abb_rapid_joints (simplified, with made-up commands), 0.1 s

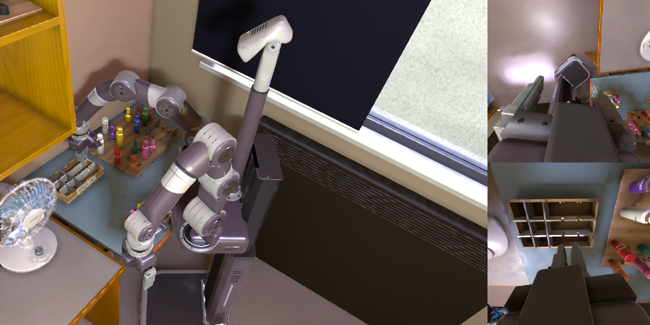R joints 16 48 24 72 0 35 8, 511 -319 140, 1 -1 -100, -40 -91 0, 14. L joints 37 -9 14 132 0 42 -2, 251 333 354, 1 0 -100, 59 -81 0, 94. Torso joints 839. Base. Camera 246 931 1426, -24 -69 -69, -97 12 21
T_ROB_R: MoveAbsJ [16.1,47.8,24.4,72.2,-0.5,34.8,8.1], v10, fine, tool0;
T_ROB_R: g_MoveTo 13.7;
T_ROB_L: MoveAbsJ [37.3,-8.7,14.2,131.8,0.4,41.9,-1.7], v10, fine, tool0;
T_ROB_L: g_MoveTo 94.0;
Set_torso [838.9];
Set_base [0.0,0.0,0.0];

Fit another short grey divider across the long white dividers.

T_ROB_R: MoveAbsJ [22.9,41.1,28.2,80.1,-0.9,30.4,-9.1], v400, fine, tool0;
T_ROB_L: MoveAbsJ [37.3,-8.6,14.2,131.7,0.4,41.9,-1.7], v10, fine, tool0;
Set_base [0.1,0.0,0.0];
